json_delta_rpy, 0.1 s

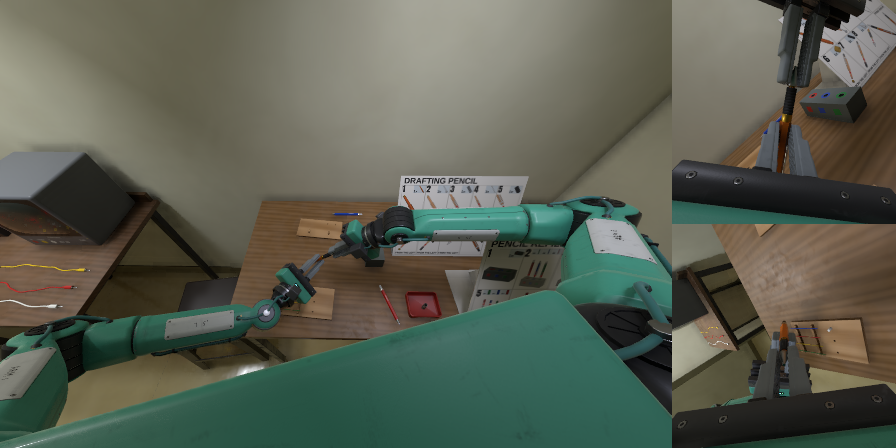R 459 -98 185, 24 69 -69, -41 -57 -71, 10. L 468 -46 142, 64 -77 -9, -62 -44 -65, 12. Camera 128 -19 745, 60 -15 -78, -24 -97 0

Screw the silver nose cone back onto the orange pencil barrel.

{"right": {"rotation": {"roll": 2.2, "pitch": 8.1, "yaw": -7.9}, "grip": 0.00}, "left": {"grip": 0.00}}
